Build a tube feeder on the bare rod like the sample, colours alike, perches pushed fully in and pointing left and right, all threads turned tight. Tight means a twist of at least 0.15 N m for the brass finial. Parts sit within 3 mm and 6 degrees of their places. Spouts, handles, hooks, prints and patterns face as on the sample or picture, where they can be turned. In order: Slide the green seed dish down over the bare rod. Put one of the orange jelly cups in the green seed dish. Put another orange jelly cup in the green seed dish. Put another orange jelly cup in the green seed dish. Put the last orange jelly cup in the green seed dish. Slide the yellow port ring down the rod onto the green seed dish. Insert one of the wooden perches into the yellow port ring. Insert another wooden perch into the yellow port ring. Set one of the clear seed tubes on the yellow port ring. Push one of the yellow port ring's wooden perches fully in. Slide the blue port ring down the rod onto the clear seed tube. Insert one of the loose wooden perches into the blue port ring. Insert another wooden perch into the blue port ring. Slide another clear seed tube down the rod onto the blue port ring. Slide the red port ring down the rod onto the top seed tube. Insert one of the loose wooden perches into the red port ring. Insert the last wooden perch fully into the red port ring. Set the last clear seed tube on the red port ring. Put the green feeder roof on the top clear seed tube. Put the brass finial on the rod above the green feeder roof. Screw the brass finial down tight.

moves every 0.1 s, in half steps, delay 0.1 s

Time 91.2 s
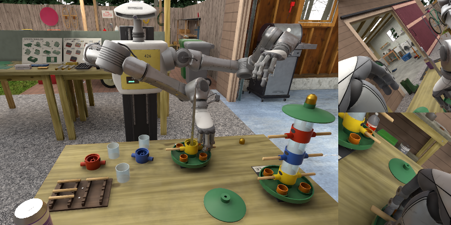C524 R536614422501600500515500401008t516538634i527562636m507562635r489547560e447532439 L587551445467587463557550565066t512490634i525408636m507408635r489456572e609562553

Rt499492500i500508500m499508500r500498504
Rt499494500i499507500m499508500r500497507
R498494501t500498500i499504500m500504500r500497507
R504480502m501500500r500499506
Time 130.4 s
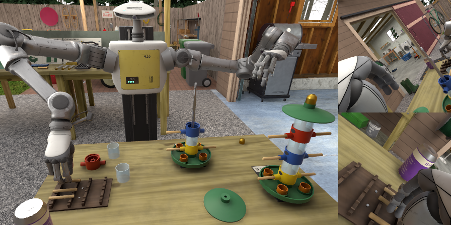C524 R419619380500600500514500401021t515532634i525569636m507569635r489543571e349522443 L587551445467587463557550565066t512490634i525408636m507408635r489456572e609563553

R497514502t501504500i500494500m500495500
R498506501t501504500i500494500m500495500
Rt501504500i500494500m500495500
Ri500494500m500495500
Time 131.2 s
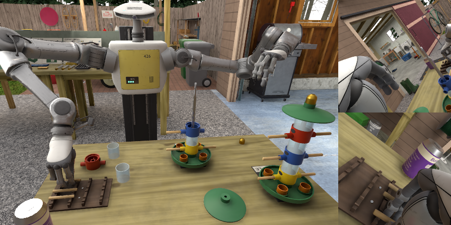C524 R419622380500600500514500401006t516535635i526558636m507558636r489543571e349523442 L587551445467587462557550565066t512490634i525408636m507408635r489456572e609563553

R500486503t502519494i498491497m500495497r500500497
R501466504t502521493i497489496m499492496r500500497
R521460519t502520493r500500497e514470500
R550466540t502519493r500500497
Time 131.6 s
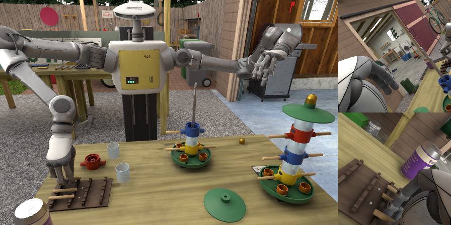C524 R420617381500600500514500401003t517539634i525558636m506559635r489543568e349519443 L587551445467587463557550565066t512490634i525408636m507408635r489456572e609563553

R572476554t502519493i498488495m500491496r500500497
R579482560t502519493r500500497
R581482563t501519493r500501497e558486474
R582482564t502519493r500501497e565484474
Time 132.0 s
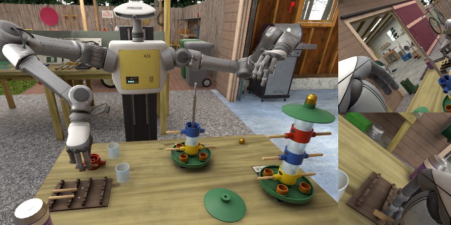C524 R435613392500600500514500401003t517538634i527557636m507559635r489543564e358517439 L587551445467587463557550565066t512490634i525408636m507408635r489456572e609562553

R581482563t502520493i496490496e570486475
R581482563t502520493r500501498e574486477
R581482563t502520493e578488479
R581480563t502519493r500501499e582488481
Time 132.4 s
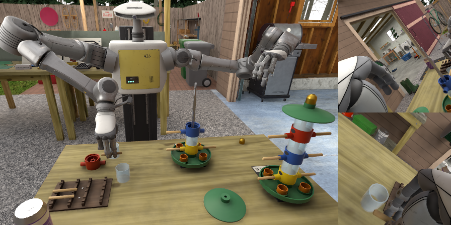C524 R454609405500600500514500401003t517538634i526557636m508559635r489545561e374514434 L587551445467587463557550565066t512490634i525408636m507408635r489456572e609563553

R581482563t502519493r499502499e587488485
R581482563t502519493e591488490
R581482563t502520493e591488494
R581480563502500499500t502520493e596486501
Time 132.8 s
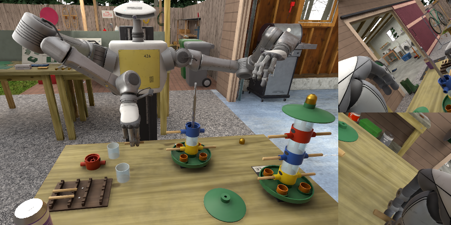C524 R474605420500600500514500401003t517538634i526557636m508559635r488547560e393511431 L587551445467587463557550565066t512490634i525408636m507408635r489456572e609562553

R581482563t502519493e597488505
R581482563t502519493e596490511
R581482563t502520493e595490516
R580480561t502520493e594488522
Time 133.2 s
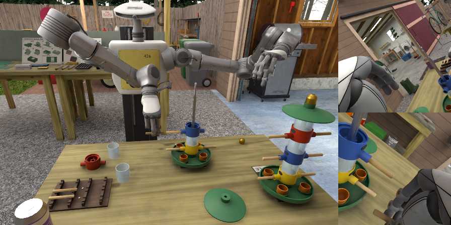C524 R490602432500600500514500401003t517538634i526557636m508559635r488547560e415508433 L587551445467587463557550565066t512490634i525408636m507408635r489456572e609562553

R582482557t502520493
R585486550t502519493
R591490539t502519493
R594492529t502519493e589510535
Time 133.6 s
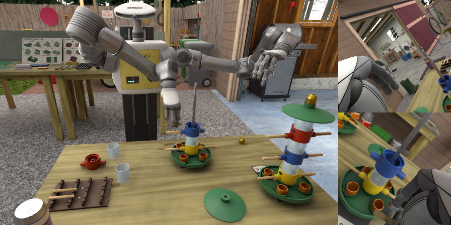C524 R509599443500600500514500401003t517538634i526557636m508559635r488547560e434507439 L587551445467587463557550565066t512490634i525408636m507408635r489456572e609562553

R594490515t502520493
R593484500t502520493
R588476482t501519493
R582468464t501519493
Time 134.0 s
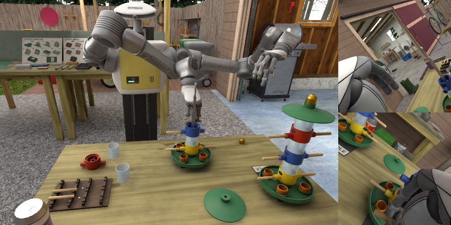C524 R531596445499600501514501401003t517538634i526557636m508559635r488547560e450510446 L587551445467587463557550565066t512490634i525408636m507408635r489456572e609562553

R573462451t501520493
R562466446t501520493e535512522
R541482440t501520493e524514513
R514506436t501520493
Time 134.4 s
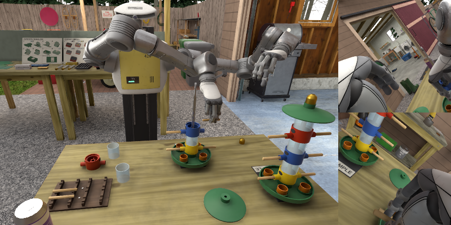C524 R546590435499600501514501401003t517538634i526557636m508559635r488547560e457513450 L587551445467587463557550565066t512490634i525408636m507408635r489456572e609562553

R493518441t501520493
R481522452t501520493
R482514471t501520493
Rt501520493i498490496
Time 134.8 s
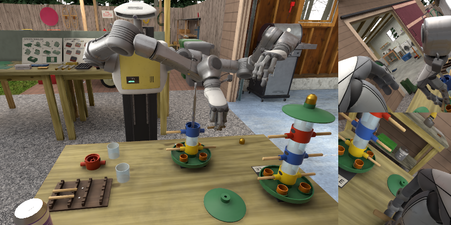C524 R545594423500600501514501401003t517538634i526557636m508559635r488547560e454517447 L587551445467587463557550565066t512490634i525408636m507408635r489456572e609562553

Rt501520493
Rt501520493
Rt501520493
Rt501520493
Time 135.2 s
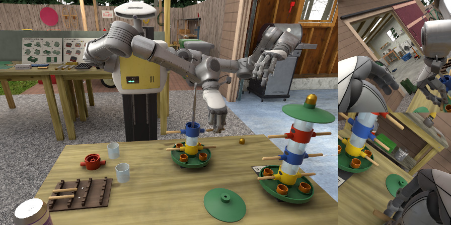C524 R545595423500600500514500401003t517538634i526557636m508559635r488547560e454517447 L587551445467587463557550565066t512490634i525408636m507408635r489456572e609562553

Rt501520493
R496496501t501520493
Rt501520493
Rt501520493
Rt501520493
Rt501520493
R497498502500502500500t501520493
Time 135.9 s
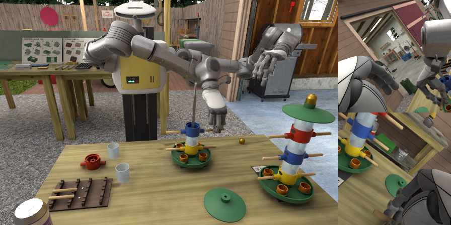C524 R545594423500600500514500401003t517538634i526557636m508559635r488547560e454517446 L587551445467587463557550565066t512490634i525408636m507408635r489456572e609562553

R494498502499506498500t501520493
R488500501499510498500t501520493
R484500502t501520493
R483498500t502520493
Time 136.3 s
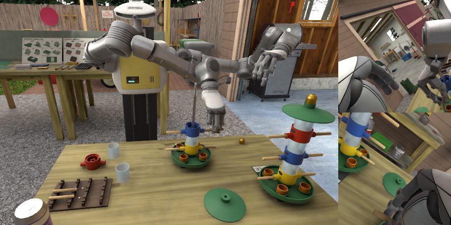C524 R543595423501600500509500400003t517538634i526557636m508559635r488547560e453516446 L587551445467587463557550565066t512490634i525408636m507408635r489456572e609562553

R482498498t502520493
R482498498t502520493
R487498499t502519493
Rt502519492
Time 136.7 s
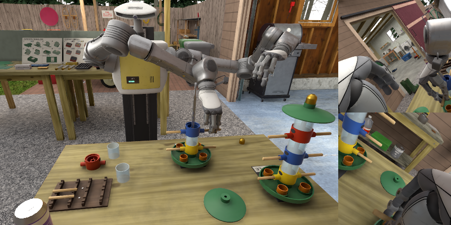C524 R541595422501600500509500400003t517539634i526558636m508559635r488547560e451516445 L587552445467587462557550565066t512490634i525408636m507408635r489456572e609562553

R493498500t502519492
Rt502519493
R490498500t502524490i497488495m498489494
R486498500t503529488i496485494m498486493
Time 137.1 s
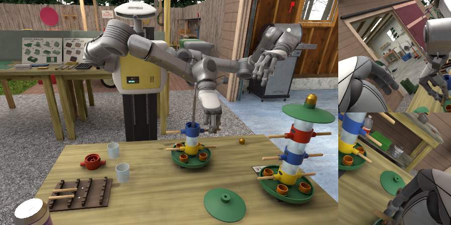C524 R540595422501600500509500400003t517539634i527557636m507559635r488547560e451516445 L587551445467587462557550565066t512490634i525408636m507408635r489456572e609562553

R482498498t503529487m498486492
R478498496t503530487
R476498497t503529487i495484493
R482498498t503529487m501486493
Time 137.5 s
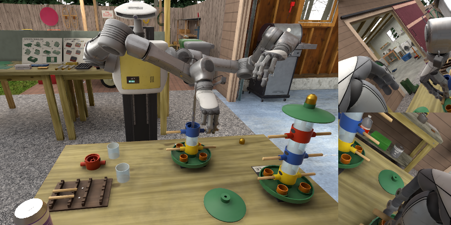C524 R538595422501600500509500400002t517539634i528558636m504559635r488547560e448515443 L587551445467587462557550565066t512490634i525408636m507408635r489456572e609562553

Rt503529487i494484493
Rt503529487
Rt503529487m499485492
Rt503529487
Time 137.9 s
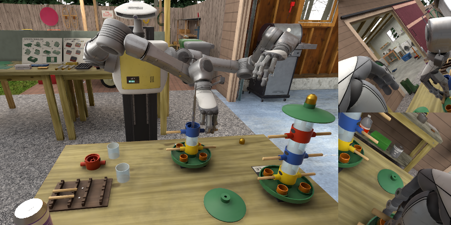C524 R537595422501600500509500400002t517539634i528558636m506559635r488547560e448515443 L587551445467587462557550565066t512490634i525408636m507408635r489456572e609562553

R496498501t503529487
R496498501500500500500t503529487
Rt503529487i493483492m501486492
R496498501t502520493i495489496m501490495
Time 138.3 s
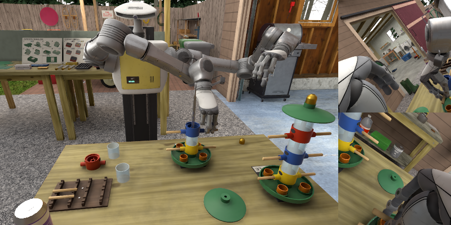C524 R538595422501600500509500400003t517539634i525558636m506559635r488547560e448515443 L587551445467587463557550565066t512490634i525408636m507408635r489456572e609562553

Rt500505499i500497499m500498499
Rt500499500i503500500m498500500
R498498501i502501500m499501500
R498498501t500500499e506498505
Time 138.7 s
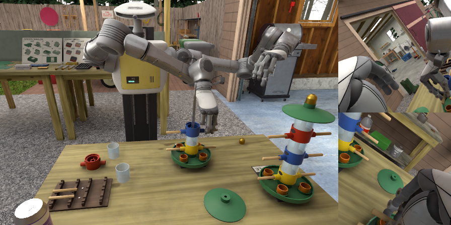C524 R537595422501600500509500400006t516537634i528559636m505560636r488547560e448515443 L587551445467587463557550565066t512490634i525408636m507408635r489456572e609562553

Rt500500499i501501500m500501500
Rt500497500i501504500m499504500
Rt499493500i499510499m500509499r500498504
Rm501510499r500499505
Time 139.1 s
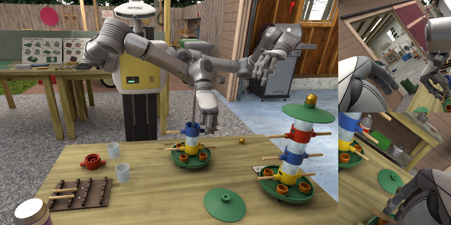C524 R537595422501600500509500400018t516532634i528566636m505567635r488546562e448514444 L587551445467587463557550565066t512490634i525408636m507408635r489456572e609562553

Rt499497501i498506500m502505500r501499506
R500498503t500500501i499502500r501499506
Rt500502500m501499500r500499505
Ri499500500r500498504
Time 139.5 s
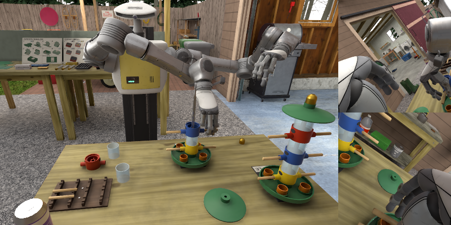C524 R538595422501600500509500400022t515531634i526570636m506570635r489545569e449514444 L587551445467587462557550565066t512490634i525408636m507408635r489456572e609562553

Rt500501500
hold
R501486502
R506468505
R509458530
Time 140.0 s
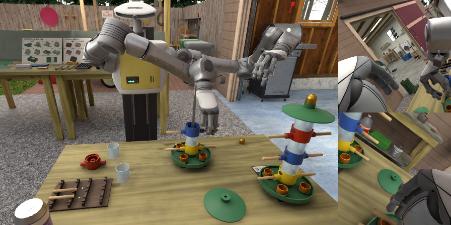C524 R538593422501600500509500400021t515532634i526570636m507570635r489543571e449513445 L587551445467587463557550565066t512490634i525408636m507408635r489456572e609562553

R512454562t500499500
R499456582500498497500t499496500i500504500m500504501e508464521
R476464583501498494500t499493500i500507500m500507501e488460511
R448470571503500493500t498490500i500510500m500510500e465462495
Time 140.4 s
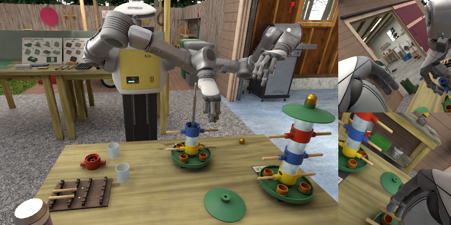C524 R539583438503600500510500401029t515528634i525573636m507574636r489543571e449505448 L587551445467586462557550565066t512490634i525408636m507408635r489456572e609562553

R426476557501500492500t498489500i500510500m500510500e447466484
R411486536503498490500t498489500i500511500m500511500e427474473
R400494514503498490500t499491500i500509500m500509500
R397500492503500490500
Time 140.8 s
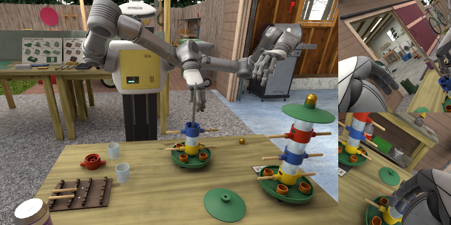C524 R524580446510599501511499401053t513516634i526585636m507585636r489543571e433498443 L587551445467586462557550565066t512490634i525408636m507408635r489456572e609562553

R399504475503500490500
R405510459503498490500e391514464
R412516445503498490500
R418520436503500490500
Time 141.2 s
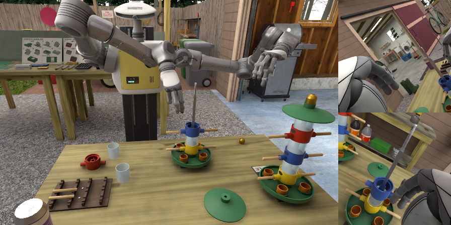C524 R504581440518598502512500401060t512513634i526589636m507589636r489543571e409501435 L587551445467586462557550565066t512490634i525408636m507408635r489456572e609562553

R422522431503500490500
R425524428500500490500e393540487
R425524428500500490500e394538496
R425522428502498489500e395542503
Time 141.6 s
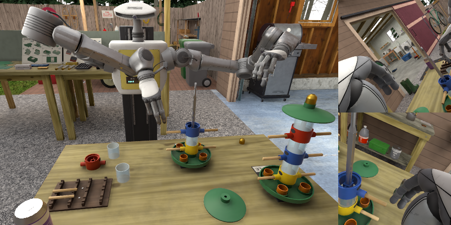C524 R487586424526597503512500401060t512513634i526589636m507589636r489543571e384510432 L587551445467587462557550565066t512490634i525408636m507408635r489456572e609563553

R425522428502498489500e396540509
R424522427500500490500
R425522425500500490500
R426522427501500487500
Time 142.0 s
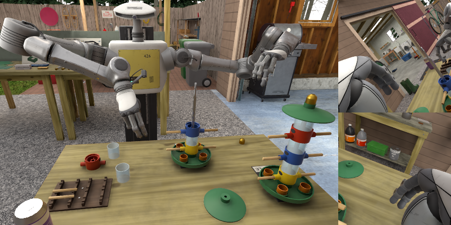C524 R471591408533594505513500401060t512513634i526589636m507589636r489543571e363518436 L587551445467587462557550565066t512490634i525408636m507408635r489456572e609563553

R425522428501500487500e428530526
R432530435500500490500
R442540445500500493500
R463550465501500494500
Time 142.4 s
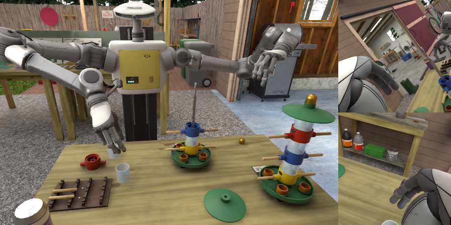C524 R455599392541591506514500401060t512513634i526589636m507589636r489543571e350525441 L587551445467587462557550565066t512490634i525408636m507408635r489456572e609563553

R484554487
R496538498499500498500
R500514503
hold
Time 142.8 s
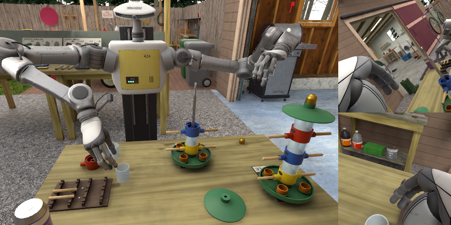C524 R453607390542591507515500401060t512513634i526589636m507589636r489543571e349532440 L587551445467587463557550565066t512490634i525408636m507408635r489456572e609563553

hold
R511516502
R524534503e528524480
R527538503
